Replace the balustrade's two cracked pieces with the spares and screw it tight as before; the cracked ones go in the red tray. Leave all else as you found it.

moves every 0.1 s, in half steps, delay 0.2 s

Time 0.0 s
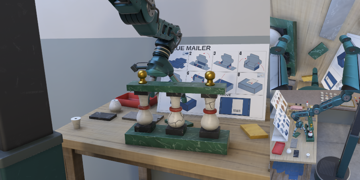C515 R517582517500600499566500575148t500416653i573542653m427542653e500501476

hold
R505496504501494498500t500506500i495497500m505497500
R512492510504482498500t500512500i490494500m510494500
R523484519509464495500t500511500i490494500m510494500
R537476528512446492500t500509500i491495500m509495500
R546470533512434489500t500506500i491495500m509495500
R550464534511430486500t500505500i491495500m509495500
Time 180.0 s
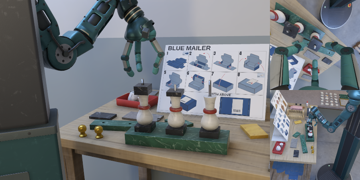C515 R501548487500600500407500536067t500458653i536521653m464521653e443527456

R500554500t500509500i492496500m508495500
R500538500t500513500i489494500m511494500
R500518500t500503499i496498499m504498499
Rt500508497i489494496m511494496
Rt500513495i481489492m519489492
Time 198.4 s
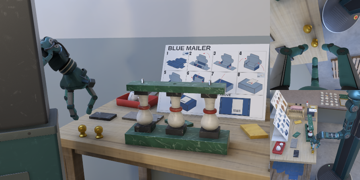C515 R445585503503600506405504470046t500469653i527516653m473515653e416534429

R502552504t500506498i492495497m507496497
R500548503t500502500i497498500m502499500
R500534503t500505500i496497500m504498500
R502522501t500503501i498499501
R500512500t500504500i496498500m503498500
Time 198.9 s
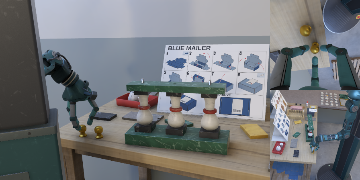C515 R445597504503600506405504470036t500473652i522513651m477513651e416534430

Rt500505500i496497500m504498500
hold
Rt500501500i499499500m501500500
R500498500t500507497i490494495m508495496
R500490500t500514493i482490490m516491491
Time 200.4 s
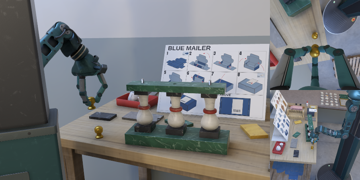C515 R456574501503600504404504474023t500479651i517510651m483510651e417534434

R599410476494510498500
R603418474494510498500
R611430470496510499500
R619446466498512499500
R624462462500514497500
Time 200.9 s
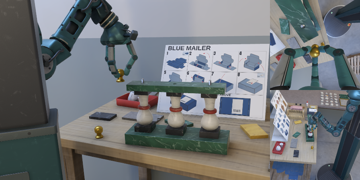C515 R485548494503600499402503483023t500479651i517510651m483510651e430531450

R627478459502512497500
R626488456504510498500
R624496452505508496500
R624504449507508498500
R617510452507506498500
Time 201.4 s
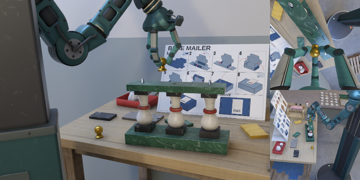C515 R520541483503600500400503493023t500479651i517510651m483510651e452524455

R602512458507504498500
R574510470505502496500
R545506483
R516502495
R503500500
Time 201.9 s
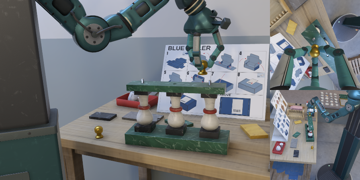C515 R546543471504600504400504497023t500479651i517510651m483510651e468515450

hold
hold
hold
R505506489500496500500t500522489i473484482m525485484
R510512480499490502500t500524487i471483479m527484482
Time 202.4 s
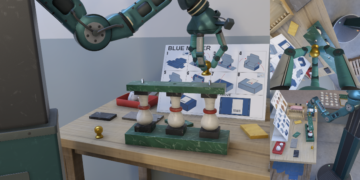C515 R547544471505600505400505497023t500479651i517510651m483510651e470514450

R509514482i471482479
R506510492499496502500i471482479
R502512497i471482479
R500514500i471482479
R497514500
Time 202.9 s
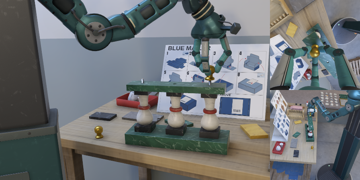C515 R549547468503600504400503492023t500480651i517510651m483510651e471514448

R497512500501508498500t500523488i473483481m525485483
R497506500500550500500t500520489i475484483m523486485
R497502500500594500500t500519490i477486485m521487487
R497504500498614499500t500518491i479486486m520488488
R497502500498618499500i479486487m519488489
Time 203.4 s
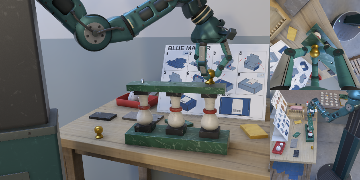C515 R549550468504600503402503517023t500479651i517510651m483510651e470514449

R497504500500620500500i479486487m519488489
R497504500500616500500i479486487m519488489
R498502499497598500500i479486487m519488489
R498502499499578502500i479486487m519488489
R498504499500568503500i479486487m519488489
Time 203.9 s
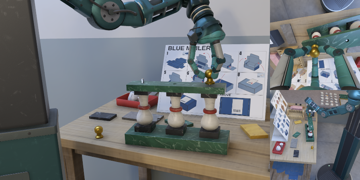C515 R550550468507600498460504591023t500479651i517510651m483510651e478502459

R498502499500554503500i480486487m519488489
R497502498499528502500i480486487m519488489
Rt500517492i480486487m519488489
Ri479486487m519488489
Ri479486487m519488489
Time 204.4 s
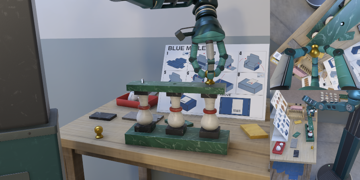C515 R550550468505600494513505599023t500479651i517510651m482510651e489484463

R497502498t500510496i488492494m511493495
R498500499502502501500t500501500i499499500m501499500
R498498499t500499500i501500500m499500500
Rt500499500i501501500m499501500
R498500499500488500500t500498499i501501499m499501499
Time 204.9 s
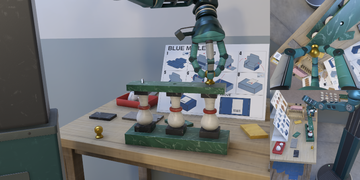C515 R550549468504600495515505599026t500478652i518510652m481511652e489483463

R500500500500464500500t500497499i502501499m499501499
R498500499500444500500
R498498499498438499500t500499500i501501500
R500498500500424497500t500499501i502501501m499501501
R500500500501402498500t500497501i502501501m497501501
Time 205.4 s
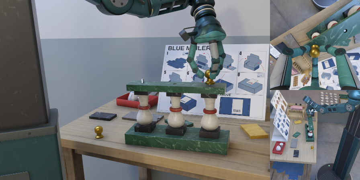C515 R549549468505600496485505599031t500475651i520512651m479512651e484493462

R498500499500386500500t500499501i500500501m499500501
R500500497500382497500t500504499i494496498m506497498
R500500497500382497500t500502500i498499500m502499500
R500498497501384498500t500506498i492495497m508495497
R503498500501414498500t500503501i502501501m501500502
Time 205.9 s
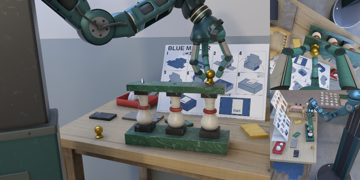C515 R549550468506600502410505543029t500475652i519511651m480511651e472511454

R503500500501460498500t500502500i498499499m501499500
R500500500502520501500t500505498i491495496m507496497
R499502502500578503500t500508496i486492493m512493493
R499502502499608502500t500506497i490494496m510494495
R499502502500618500500t500507497i489494495m511494495
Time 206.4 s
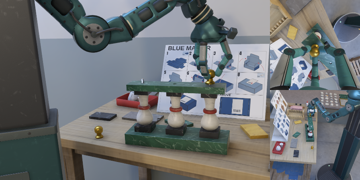C515 R549549468505600505401504511025t500478652i517510651m482511651e469515448

R500500503500620500500t500509496i488493494m512493494
R502500501499618502500i487493494m513493493
R500500500497604500500m513493493
R500500500497580500500
R500500500499564502500
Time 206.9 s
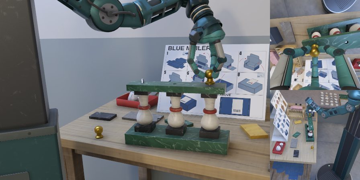C515 R549549468507600498463504593024t500478651i517510651m482510651e478503459

R501500498500560503500t500507497i490495495m510495495
R500500497500544503500t500503499i495497498m505497498
Rt500499500i500500501m500500501
R498500499500488500500i501500500m499500500
R498500499500460500500
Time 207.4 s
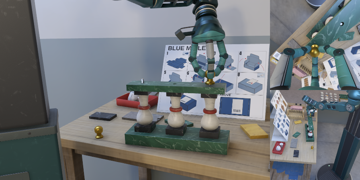C515 R550549468504600494514505599025t500478651i517510651m482511651e489483463

R497502498500442500500
R497500498501436498500
R498500499501418498500
R500502500500398500500i499499499m502499499
R500500497498386499500
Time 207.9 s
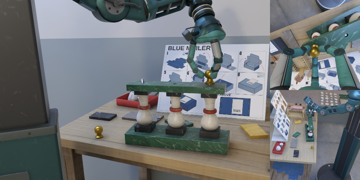C515 R549549468506600497470504595028t500477651i519511651m480511651e482497461

R500500497500382497500
R500500497501382498500t500501500i498499500
R501500498501386498500t500498501i501501501m498501501
R503498500501422498500t500503499i496498499m504498499
R501500498501470498500t500508497i490494495m510494496
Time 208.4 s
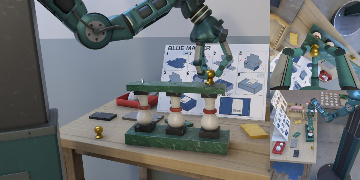C515 R549549468505600504402504519028t500476652i519511651m481511651e470513451

R500502500500532500500t500512495i485492492m514492493
R499502502502586501500t500506498i490494496m509495496
R499500502502612501500i491495496
R499502502499618502500t500507497i490494495m510494495
R499502502499620502500t500508496i488493494m512493494
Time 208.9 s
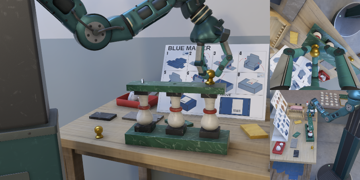C515 R550549468506600504407504535025t500478651i518510651m482510651e470514450

R499502502499618502500t500509496m513493493
R499500502499598502500
R500500500499576502500m513493494
R500500500499564502500
R500500500499558502500t500507497i489494495m511494495
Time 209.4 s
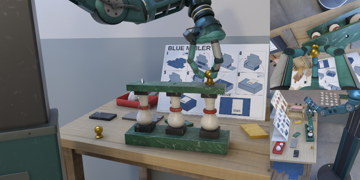C515 R550549468507600497474504596024t500479650i517510651m482510651e481499460

R498500499499538502500t500503499i495497498m505497498
Rt500499500i501500500m499500500
R498502499502480501500
R498500499500452500500m501500500
R497500498500440500500t500501500
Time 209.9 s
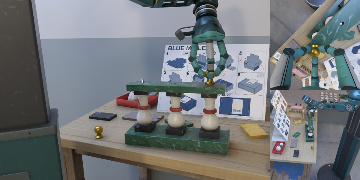C515 R550549468504600494512505599027t500478651i519511651m481511651e489483463

R498500499501432498500
R500502500501410498500i498499500m502499499
R500502500500392497500
R498500499500384497500t500502499i498499499m502499499
R500498497498382499500m502499499
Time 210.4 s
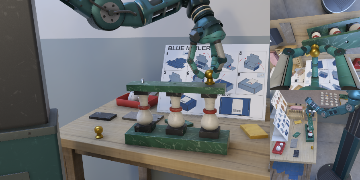C515 R550550468506600499456504589028t500477651i519511651m481511651e478503459

R500498497498382499500i497499499
R501498498501394498500t500500501i498499500m501500500
R501500498501436498500t500504499i493496497m506496498
R500500500501488498500t500509497i487492494m512493495
R499502502502550501500i488493494m511493495
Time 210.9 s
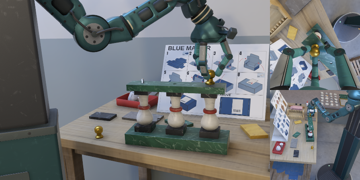C515 R550549468505600505400505498028t500477651i519511652m481511651e469514448

R499502502500596503500t500505498i491495496m508495497
R499502502499616502500t500506497i491495495m509495496
R499502502499620502500t500507497i489494495m510494495
R499502502499620502500t500509496i487493494m512493494
R499502502499614502500i487492493
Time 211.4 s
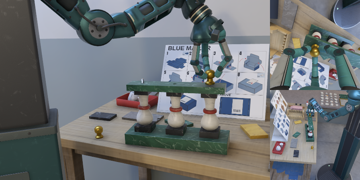C515 R550549468507600502420504560025t500478651i518510651m482510651e471511453

R498500499497592500500
R498500499499570502500m513493494
R500502500499562502500
R498500499499554502500t500506498i491495496m509495496
R498500499500530500500t500502499i497498499m503498499
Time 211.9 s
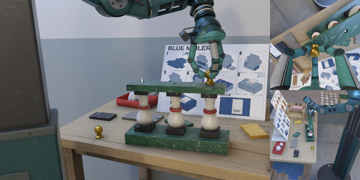C515 R550550468506600496495505600024t500479651i517510651m482510651e484494462

R498500499502504501500t500499500i501500500m499500500
R498502499502474501500
R497502498500450500500
R497500498498440499500
R498500499498432499500
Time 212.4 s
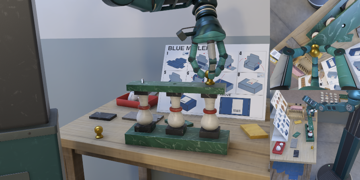C515 R550550468505600496501504600028t500477651i519511651m481511651e487487463

R500500500500410500500
R500500500500392500500i499499500m502499499
R500500497501384498500m502499499
R500498497501382498500t500501500
R500498497500382497500i498499499
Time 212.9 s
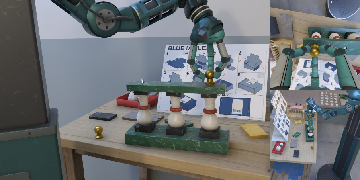C515 R550550468506600500428504569028t500477651i519511651m481511651e475507457

R501500498501396496500t500502499m501499500
R503500500501440498500i498499499
Rt500502499
hold
Ri497498499
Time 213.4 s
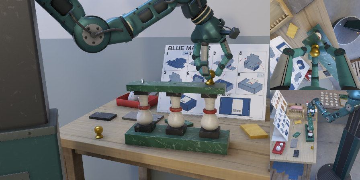C515 R550549468505600505400505494027t500478651i519511651m481511651e469515448

Rt500499501i498499500
Rt500503500i493496498m506496498
R499500502500514500500t500507498i488493495m511493495
R499502502500558500500t500509496i487493493m513493494
R499502502502598501500t500506497i490494495m510494495
R499502502499614502500t500507497i489494494m512493494
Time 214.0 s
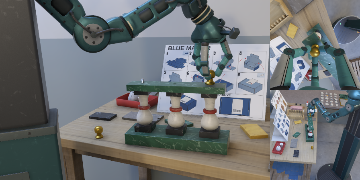C515 R550549468505600505400505499025t500478651i518510651m482511651e469515448

R499502502499618502500t500508496i487493493m513492493
R499502502499620502500
R499502502499612502500
R500500500499590502500
R500500500499570502500
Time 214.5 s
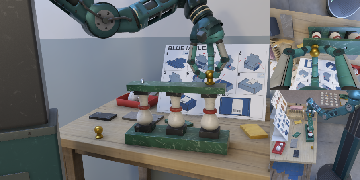C515 R550550468507600500447504584024t500479651i517510651m482510651e476505458

R500500500499562502500t500508497i488493494m512493494
R500500500499552502500t500504499i493496497m507496497
R498500499500528503500t500501500i498499500m502499500
R498500499502500501500t500500499i501500500m499500500
R498502499500470500500
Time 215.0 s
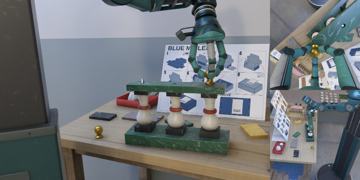C515 R550550468505600494511505599025t500479651i517510651m482510651e489485463

R498502499498448499500t500501499
R498500499498440499500t500501500
R498500499500430500500i498499499m502499499
R500500500500408500500
R498500499501390498500
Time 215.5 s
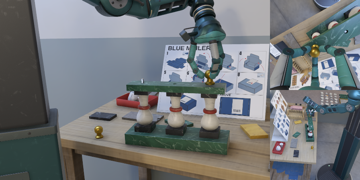C515 R550550468506600496483505598028t500478650i519511651m480511651e483496461

R500500497501384498500m502499500
R500500497500382497500i498499500
R498500499500382497500t500502499i497498499
R501500498501400498500t500500501i498499500
R503500500501446498500t500505499i493496497m507496497
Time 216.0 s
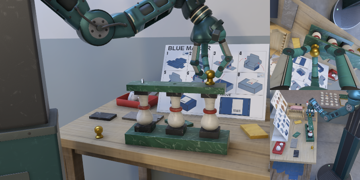C515 R549550468506600503408504539027t500477651i519511651m481511651e471512452

R500500500501502498500t500510497i487492494m513493494
R497500500502562501500t500507497i490494495m510494495
R499500502500602503500t500505498i491495496m509495496
R499502502499616502500t500506497i490494495m510494495
R499500502499620502500t500507497i488493494m512493494
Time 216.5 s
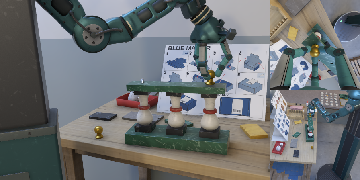C515 R549550468506600505401505515025t500478651i518510651m482510651e469514449

R499500502499620502500t500509496i487493493m513492493
R499500502499610502500
R500500500497586500500
R500500500499568502500
R500500500500560503500t500507497i489494494m511494494
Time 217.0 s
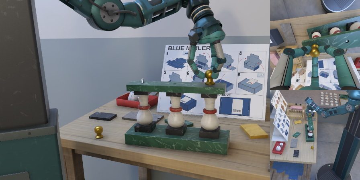C515 R550550468507600498466504594024t500479651i517510651m482510651e479501460

R498500499500550503500t500504498i494496497m506496497
R498500499500526500500t500501500i499499500m501499500
R498500499500498500500t500499500i501500500m499500500
R498500499500468500500
R498500499500448500500
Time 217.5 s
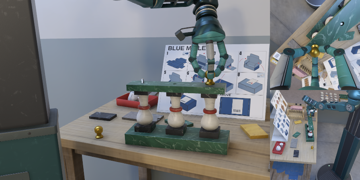C515 R550550468504600495513505599025t500478651i518510651m482511651e489484463

R498500499498440499500
R498500499498428499500m502499500
R500502500500406500500t500501500i499499500
R498500499501388498500
R500498497501384498500m502499499
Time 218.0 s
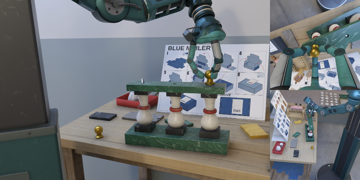C515 R550550468506600496475505597028t500477651i519511651m480511651e480500460

R500500497500382497500t500502499i498499499
R500500497500382497500
R501500498501404498500t500501500i497498499m503498499
R503500500501450498500t500506498i492495496m509495496
R500500500500508500500t500510496i486492493m515491493
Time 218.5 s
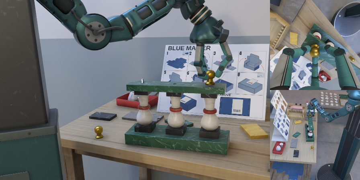C515 R549550468505600504401505516027t500477651i519511651m481511651e469514450

R497500500502568501500t500508497i488493494m512493494
R499500502500606503500t500506498i490494496m510494496
R499500502499616502500i491495496
R499500502499618502500t500507497i489494495m512493494
R499502502499620502500t500509496i487493494m513492493
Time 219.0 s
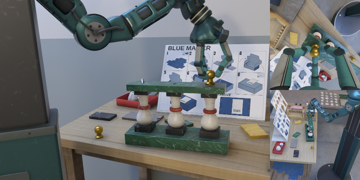C515 R550550468506600503407504538025t500478651i518510651m482510651e470513452

R500502500499608502500i487492493m514492492
R498500499499584502500m514492493
R498500499499566502500
R500500500500560500500t500507497i489494495m512493494
R498500499500548500500t500504498i494497497m507496497
